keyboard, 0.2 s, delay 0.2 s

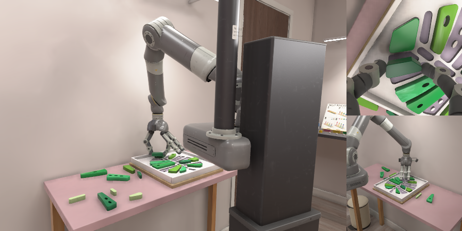R -77 336 1187, 2 100 -1, 96 -2 -27, 55, tips 0 -40 176, 30 126 155, 0 37 178, -30 125 157. Base. Camera 1259, 0 12 99, 100 -1 0

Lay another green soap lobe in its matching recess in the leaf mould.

> x15
